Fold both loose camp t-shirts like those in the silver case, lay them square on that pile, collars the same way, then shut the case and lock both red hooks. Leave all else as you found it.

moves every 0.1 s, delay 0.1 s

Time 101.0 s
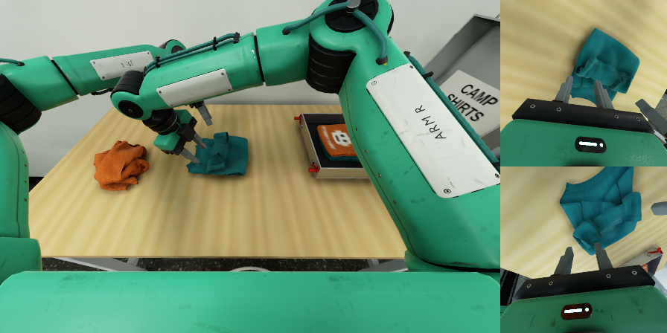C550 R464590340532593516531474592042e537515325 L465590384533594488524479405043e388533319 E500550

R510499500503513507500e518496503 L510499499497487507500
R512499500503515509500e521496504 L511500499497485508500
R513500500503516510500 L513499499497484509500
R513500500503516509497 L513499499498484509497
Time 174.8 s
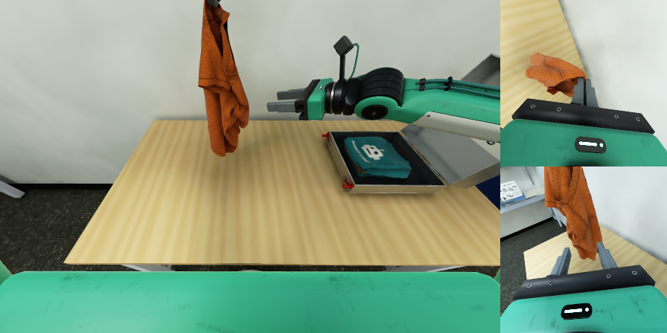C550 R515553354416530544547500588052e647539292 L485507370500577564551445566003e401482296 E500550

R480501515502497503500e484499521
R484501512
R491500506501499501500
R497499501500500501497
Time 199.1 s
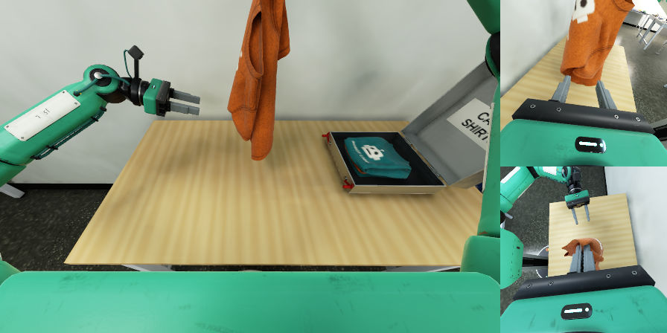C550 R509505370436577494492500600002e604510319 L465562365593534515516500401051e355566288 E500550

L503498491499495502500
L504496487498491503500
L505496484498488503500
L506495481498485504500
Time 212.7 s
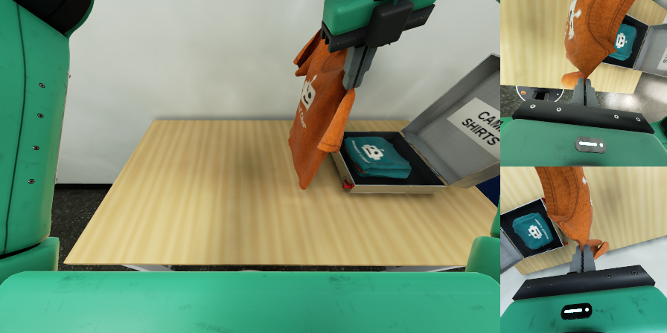C550 R551526387499600495401500512002e600501315 L549530328527594520596472501002e443495318 E500550

R510504501503493499500 L513496499496502496500
L506497499
R500499499
hold
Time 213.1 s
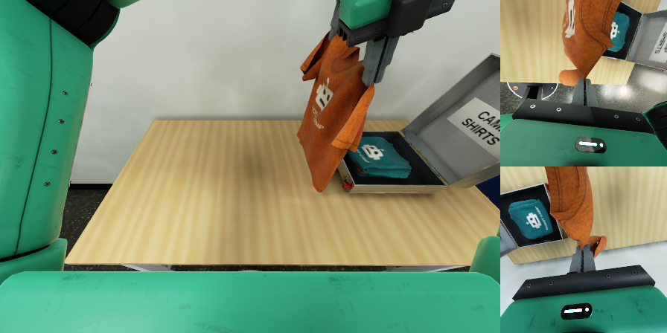C550 R556529387500600500400500501002e605502313 L556529328533593513594467500002e446498320 E500550

hold
hold
hold
hold
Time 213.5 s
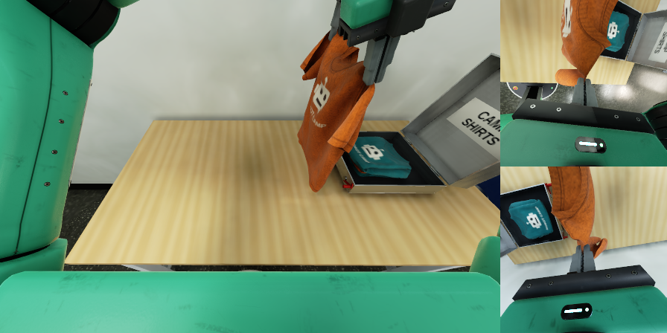C550 R556528387501600500400501501002e605502313 L556529328533593513594466500002e447498320 E500550

hold
hold
hold
hold
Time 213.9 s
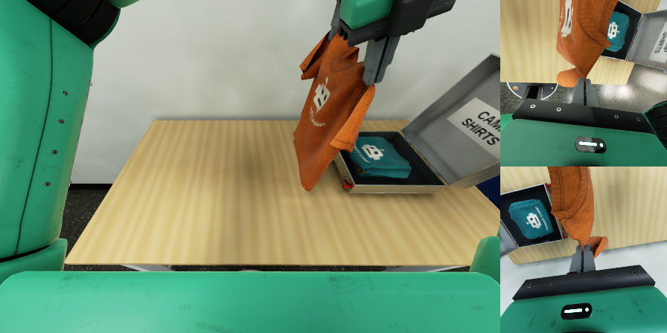C550 R556528387501600500400501501002e605502313 L556529328533593513594467500002e447498320 E500550

hold
hold
hold
hold
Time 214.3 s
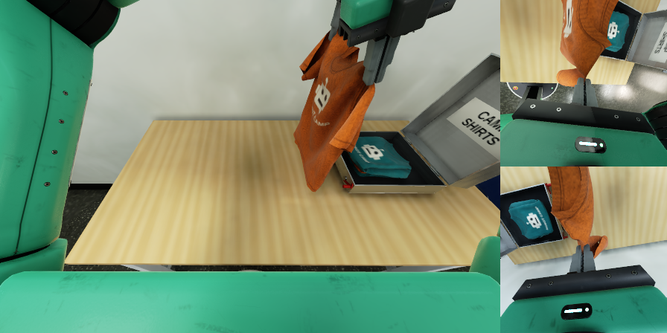C550 R556528387501600500400501501002e605502313 L556529328533593513594467500002e447498320 E500550

hold
hold
hold
hold
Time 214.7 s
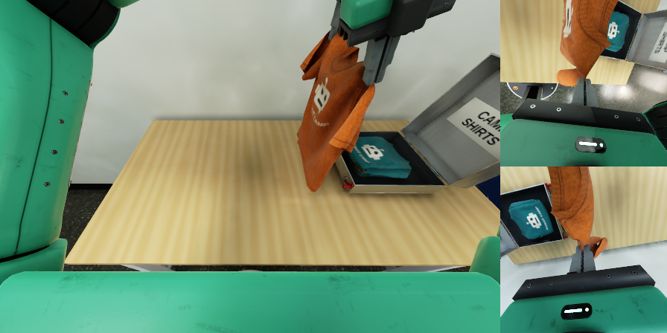C550 R556528387501600500400501501002e605502313 L556529328533593513594467500002e447498320 E500550

hold
hold
hold
hold
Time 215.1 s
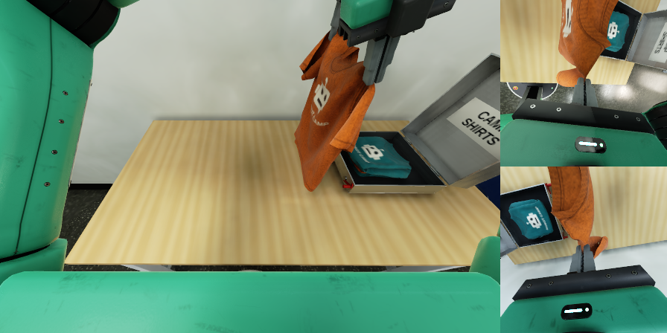C550 R556528387501600500400501501002e605502313 L556529328533593513594467500002e447498320 E500550

hold
hold
hold
hold
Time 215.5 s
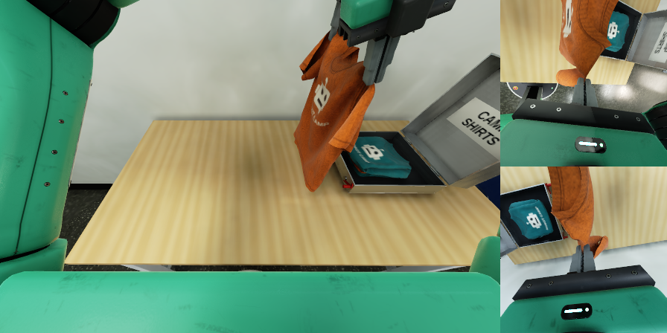C550 R556528387501600500400501501002e605502313 L556529328533593513594467500002e447498320 E500550

hold
hold
hold
hold
hold
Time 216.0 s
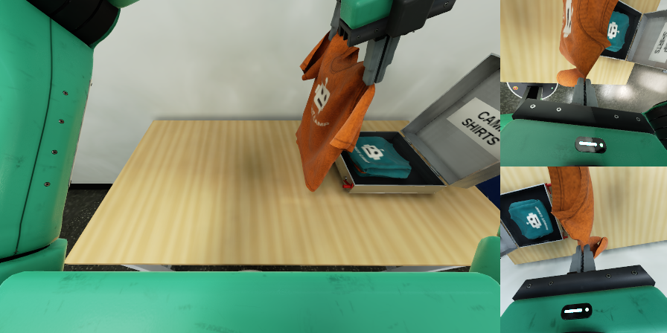C550 R556528387501600500400501501002e605502313 L556529328533593513594467500002e447498320 E500550

R502501499 L502501497499501499500
R506503500 L506503496498501499500
R509506502500499500500 L509505495497501499500
R511507502 L511506494497502500500
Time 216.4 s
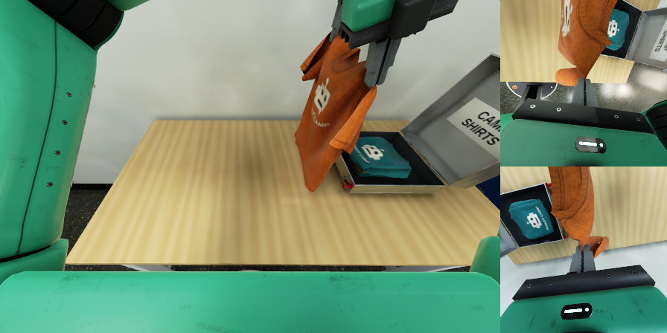C550 R557529388501600500400501501002e606503313 L557529327534593512594466500002e448498321 E500550

R512507502 L511507494497502499500
R511506502 L511507494497502499500
R508506502 L509505495497501499500
R506504501 L506504496497501500500
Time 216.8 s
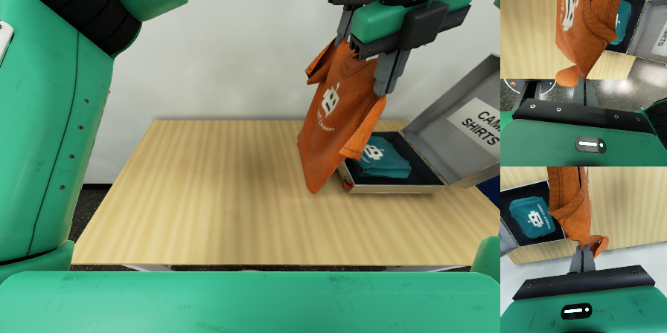C550 R562533389500600500400500501002e609505313 L562533325535594506594465499002e452501322 E500550

R504502500501500501500 L503502497
Re500499500
hold
hold
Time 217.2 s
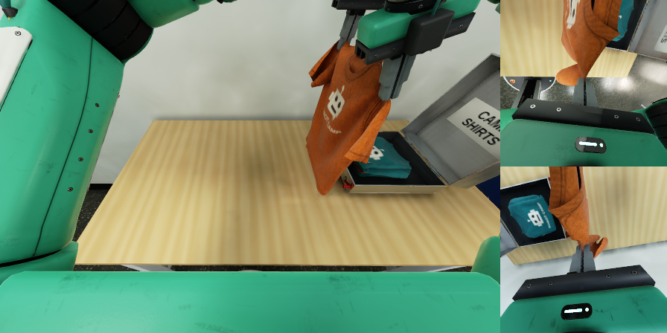C550 R565534390499600500400499501002e611506312 L564534324534594503594466499002e454502322 E500550

hold
hold
hold
hold
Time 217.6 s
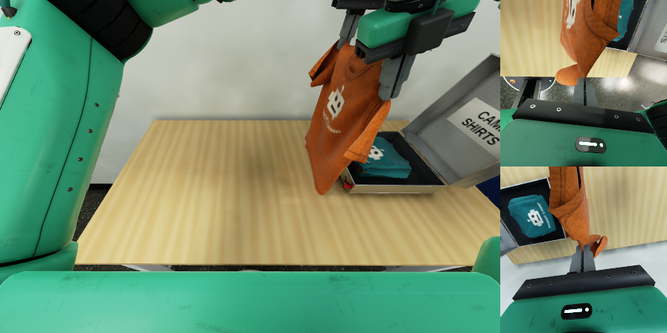C550 R565534390499600501400499501002e611506312 L564534325534594503594466499002e454502322 E500550

hold
hold
hold
hold
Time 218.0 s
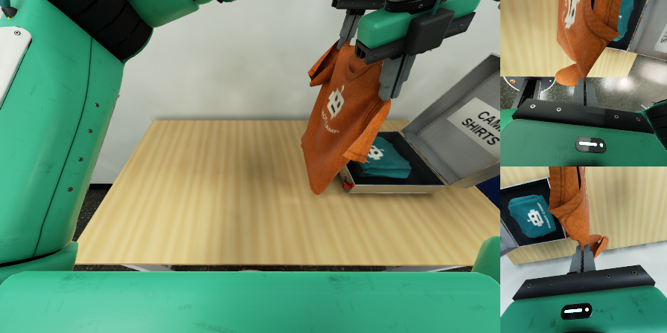C550 R565534390499600500400499501002e611506312 L564534325534594503594466499002e454502322 E500550

hold
hold
hold
hold
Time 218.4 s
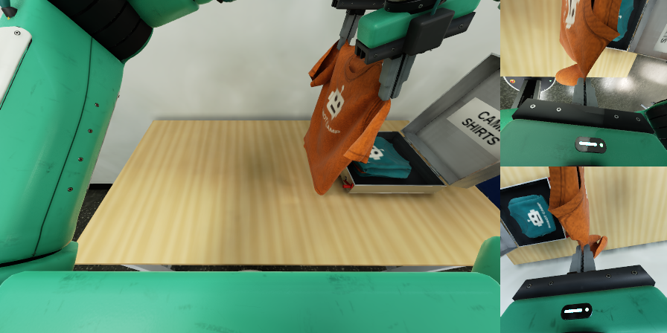C550 R565534390499600500400499501002e611506312 L564534325534594503594466499002e454502322 E500550

hold
hold
hold
hold
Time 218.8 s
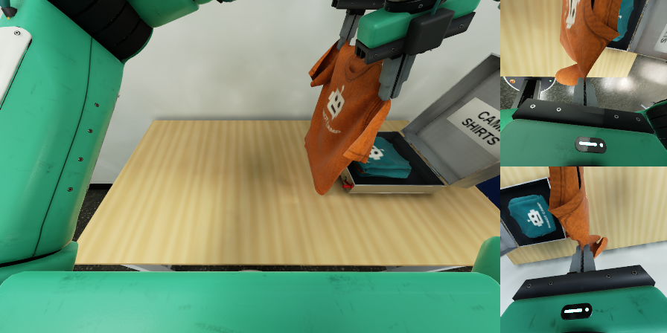C550 R565534390499600500400499501002e611506312 L564534325534594503594466499002e454502322 E500550

hold
hold
hold
hold
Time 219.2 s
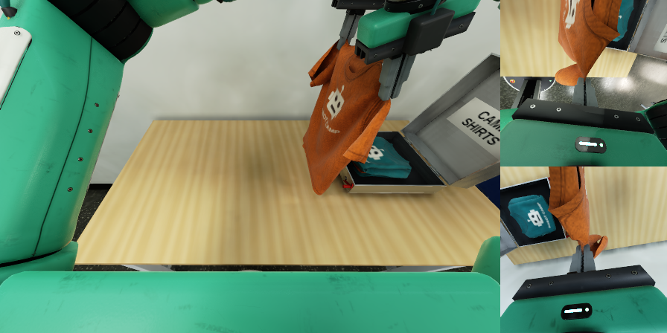C550 R565534390499600500400499501002e610506312 L564534325534594503594466499002e454502322 E500550

hold
R498503499500502499500 L498503498499498499500
R498507500500505499500 L498508497497496500500
R496513500499508500500 L496513497495493500500
R495516501500510500500 L495517498494491500500
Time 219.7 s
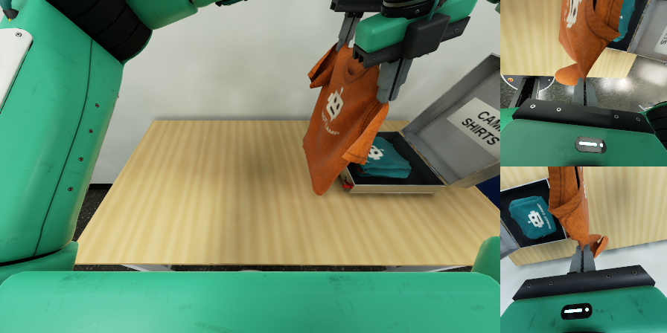C550 R564536390500600500400500504002e611506313 L564536324535594502594465502002e454503323 E500550

R489518501500511500500 L489519499494490500500
R482519500500512500500 L481519498495489501500
R472519499500512499500e489504508 L472518499496489502500
R466518499501510499500e484502510 L467518499497490502500
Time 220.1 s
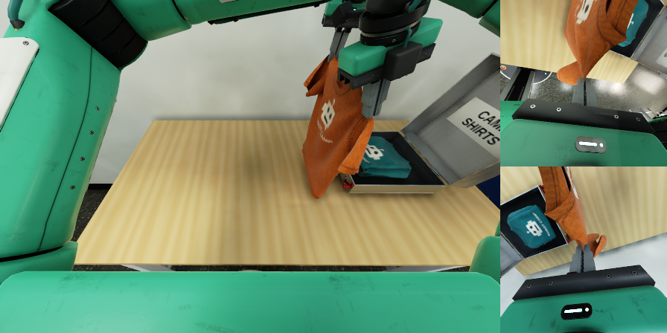C550 R560544391500600499402500520002e610509314 L560544324534594500592467519002e449506324 E500550

R466518499501509500500e484504511 L466519499497492502500e472503503
R469520499500508501500e485506511 L468521499498493503500
R472521499500507500500 L472521499498494503500
R473522499500506500500 L473522499498494503500
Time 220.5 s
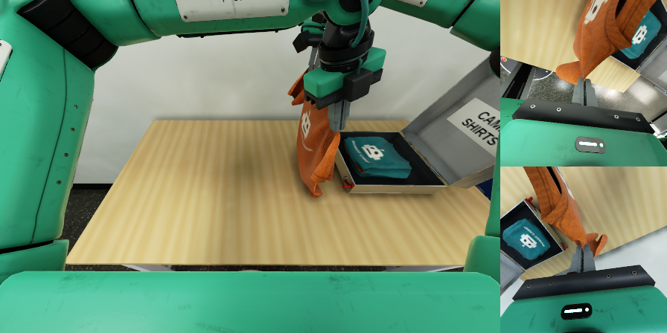C550 R547552391500600500406500534002e605510318 L547552324531595500590471532002e437507325 E500550

R472522500500506500500 L472522499498494502500
R471522499500506500500 L471523499499494502500
R472522499501506500500e483507510 L472523499499494502500
R473523499501505500500e482507510 L473523499498495502500
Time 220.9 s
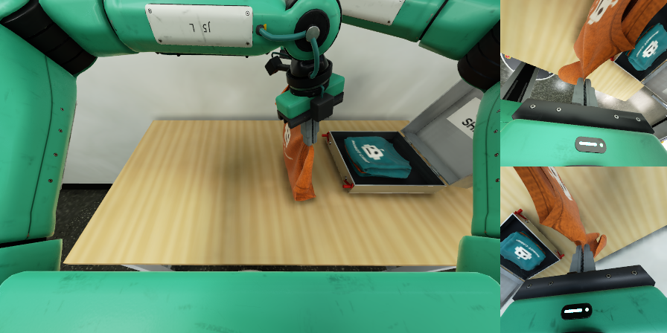C550 R536562391501600499409501542002e599513322 L535562324528596501588474540002e427509326 E500550

R474523499500505500500e482509510 L474523498498495502500
R474524500500505500500e481511511 L474524499499495502500
R475525500501504500500e481512511 L474525499499496502500
R475525499501503500500e482513510 L475525499499497502500
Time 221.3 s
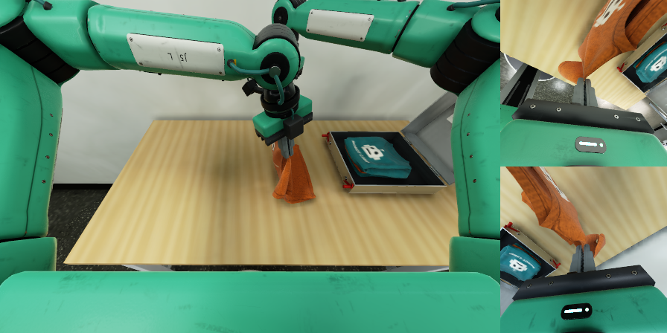C550 R524573391500600499413501549002e592516326 L524573324525597500585478548002e418513326 E500550

R476525499500503500500e481515510 L476525499499497502500
R478524499500503500500e481514509 L477524499500498502500
R480521499e483512507 L480522499499498502500
R484518499e486510506 L484518499
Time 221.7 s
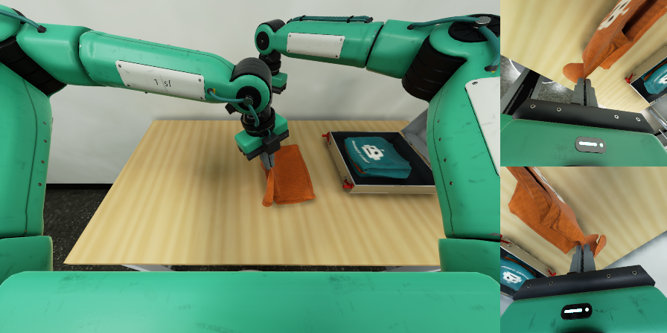C550 R515584391501600499415501553002e585521330 L514584324523597500584480551002e410518325 E500550

R489513500501501501500 L488514499
R493509499 L492510499500500501500
R496504499
hold
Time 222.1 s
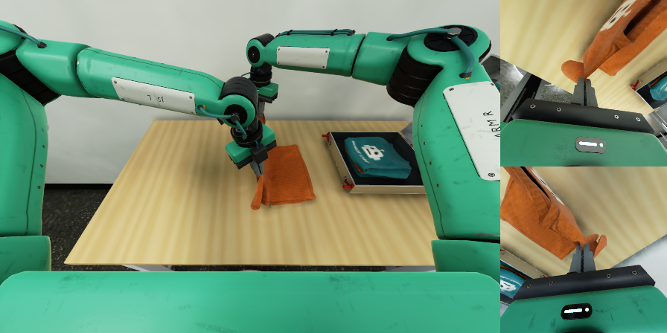C550 R509591391500600500416500554002e581524331 L509591324522598500583482552002e405521325 E500550

hold
hold
hold
hold
